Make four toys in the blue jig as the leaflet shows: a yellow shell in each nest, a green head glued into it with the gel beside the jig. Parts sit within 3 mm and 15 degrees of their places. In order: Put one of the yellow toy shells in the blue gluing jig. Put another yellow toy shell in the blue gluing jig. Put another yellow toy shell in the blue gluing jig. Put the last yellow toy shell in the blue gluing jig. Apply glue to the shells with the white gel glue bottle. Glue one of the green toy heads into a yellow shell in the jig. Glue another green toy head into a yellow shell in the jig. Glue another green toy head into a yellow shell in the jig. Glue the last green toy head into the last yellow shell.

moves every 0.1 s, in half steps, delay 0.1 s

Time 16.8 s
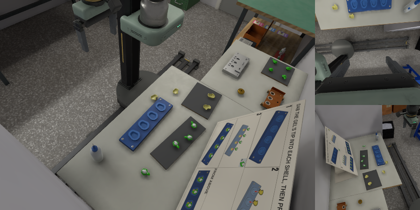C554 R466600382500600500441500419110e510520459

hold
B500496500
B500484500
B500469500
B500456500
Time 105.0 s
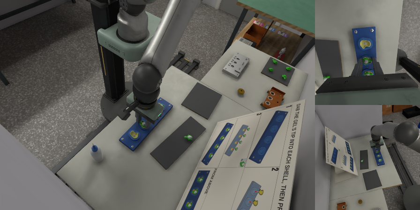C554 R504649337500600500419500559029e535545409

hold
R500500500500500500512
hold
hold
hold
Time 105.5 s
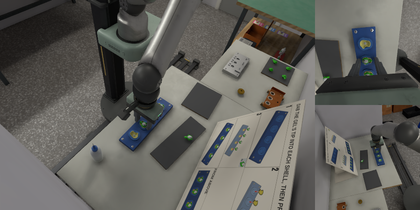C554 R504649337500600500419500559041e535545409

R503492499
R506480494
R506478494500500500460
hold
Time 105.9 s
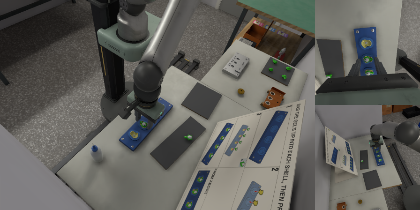C554 R505646336500600500419500559033e535544410

R501498498
hold
R500502500
R500506500
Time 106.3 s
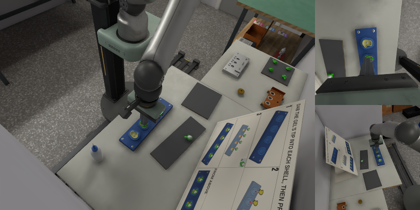C554 R505646336500600500419500559000e535544410

R500510500
R500512500
R500508500
R500508500
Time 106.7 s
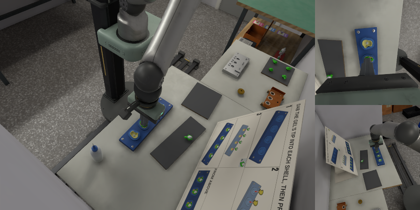C554 R505647336500600500419500559000e535545410

hold
hold
hold
hold
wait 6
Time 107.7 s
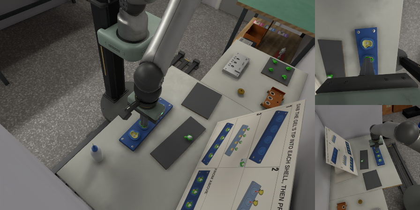C554 R505647336500600500419500559000e535545410

hold
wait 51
R500500500
R502490501
R513478498500496500500
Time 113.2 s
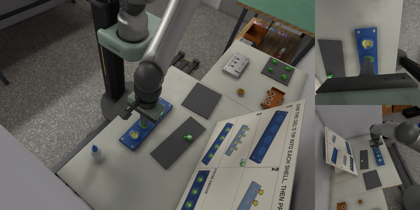C554 R505646336500600500419500559000e534545410

R526472495500490500540
R552480487500480500540
R575488480500472500540e521510508
R590496480500466500511e526518504
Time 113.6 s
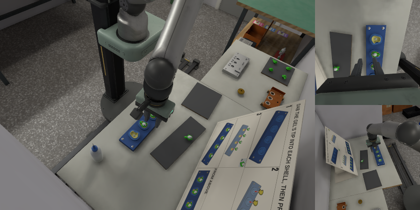C554 R516642333500600500412500547040e537544413

R595500479500464500500e525520501
R596500477500464500500e522522495
R594504478500464500500e520524494
R573510484501466498500e515522491
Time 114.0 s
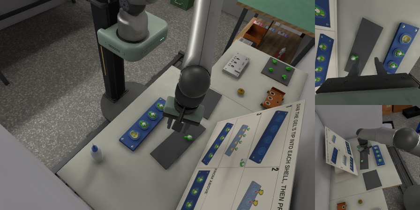C554 R538642328499600500402499521041e542549412

R550514488501468498500
R526516492498476499500
R511514497498486499500
R503508499
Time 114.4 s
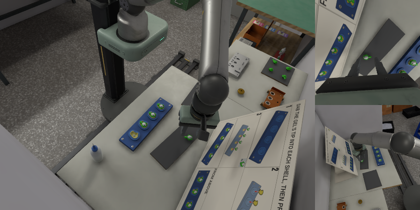C554 R545645327500600500400500502041e543552410

R498504499500498500500
hold
R500500500
R500500500
R500508500
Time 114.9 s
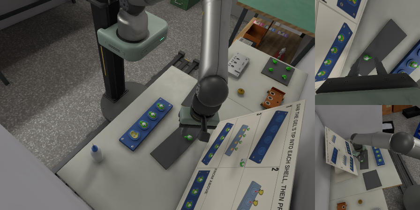C554 R545645326500600500400500501041e543552410

R499516502
R499522502
R500524500
R500518500
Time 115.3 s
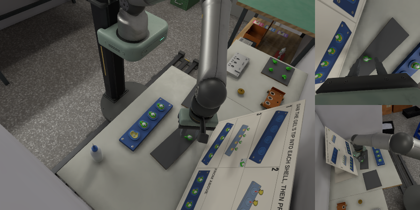C554 R545649327500600500400500501041e544554409

R500510500
R500504500
hold
R500500500500500500481
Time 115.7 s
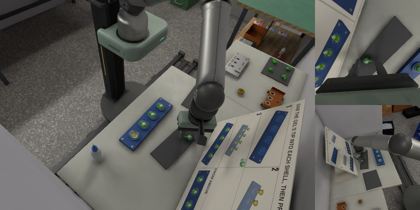C554 R545651327500600500400500501041e544555409

hold
hold
hold
R500500500500500500493
R500500500500500500504
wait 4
R500492500
R500482500
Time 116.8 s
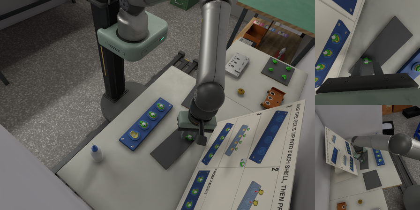C554 R545651327500600500400500501029e544554409

R497468501
R488460500500504500500
R465464500500512500500
R439478500500518500500
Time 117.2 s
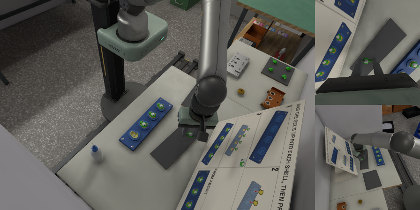C554 R543644327500600500400500504029e542550410

R417488498500524500500
R403496497500530500500e477492488
R399500497500532500500e476496485
R400500499502530501500e472496481
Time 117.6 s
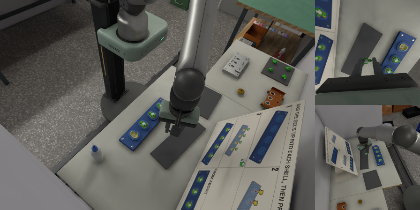C554 R523642326500600500403500524029e536548408

R398500498502530501500e471496478
R402504499500532500500e472500476
R423512500500532500500
R449520499499528502500
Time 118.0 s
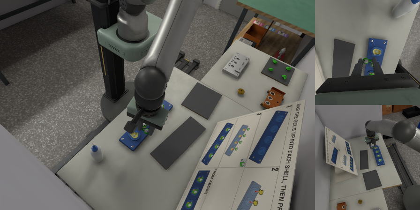C554 R502642326500600500412500547029e530548403

R473520498499520502500
R491516499500512500500
R500510500500506500500
hold
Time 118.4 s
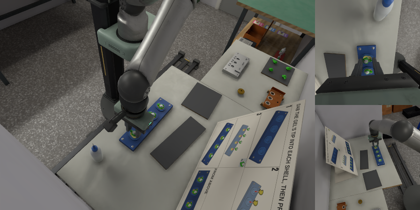C554 R497646326500600500419500558029e530550401

hold
hold
R499504502
R499508502500498500500
R499510502
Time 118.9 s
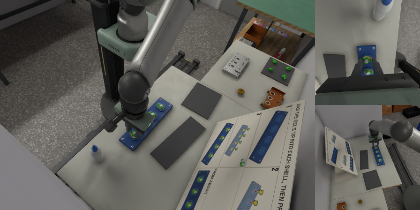C554 R497647326500600500419500558029e530550401

R499510502500498500500
R500510500
R500508500
hold
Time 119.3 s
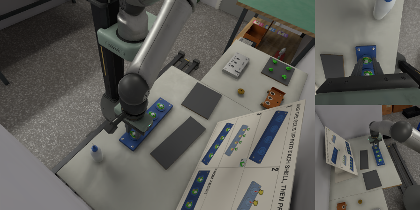C554 R497649326500600500418500557029e530550400

hold
R501500498500500500512
hold
R500500500
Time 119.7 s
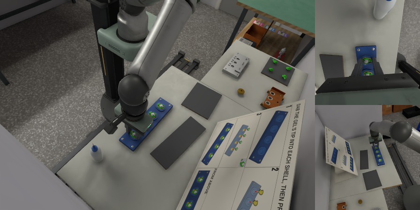C554 R497649326500600500418500557041e530550400

hold
R502498501
R504486498
R506476494
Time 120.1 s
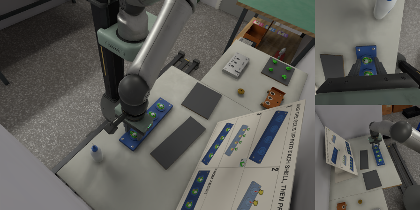C554 R497648326500600500418500557041e530550401

R505482496
hold
hold
R500500500500500500460
hold
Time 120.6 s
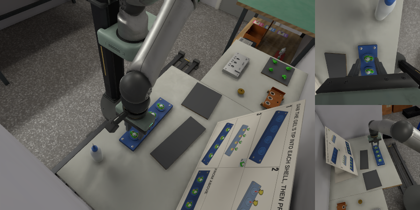C554 R498646326500600500418500557041e530549401

hold
hold
R500502500
R500506500
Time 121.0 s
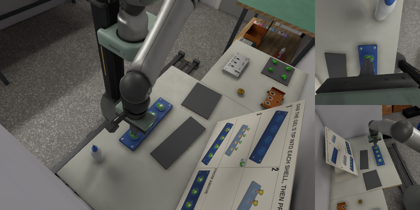C554 R498646326500600500418500557000e530549401

R500510500
R500510500
R500510500
hold
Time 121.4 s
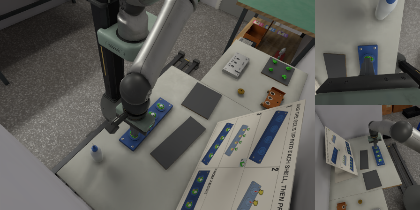C554 R498647326500600500418500557000e530550401

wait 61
R500500500
R500490500
R502466504
R507446511500500500540
R514436520500500500540e506468536
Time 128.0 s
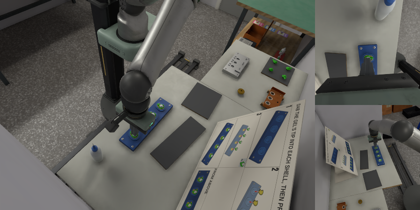C554 R498642326500600500418500557000e529546404

R521432527500500500540e508464545
R524430533500500500540e504460551
R524432533500500500540e502462550
R519448526502500501540e500474538
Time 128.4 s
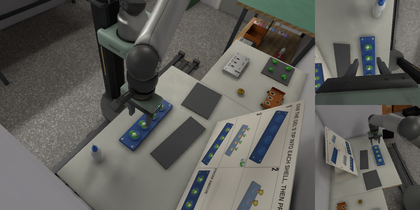C554 R503627333500600499418500557080e531538415

R513468517503500499530e500484523
R506486506
R502498501500500500500
R500502500
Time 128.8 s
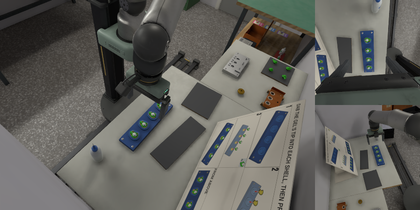C554 R505621336500600500418500557110e531536418

hold
hold
hold
hold
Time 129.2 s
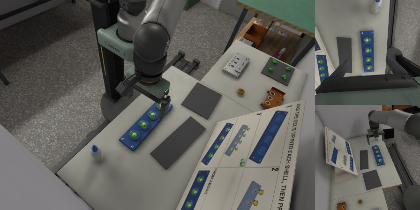C554 R505621336500600500418500557110e531535418

hold
hold
hold
hold
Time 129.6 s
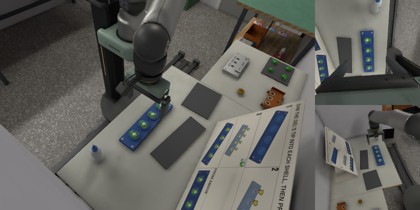C554 R505621336500600500418500557110e531535418

done
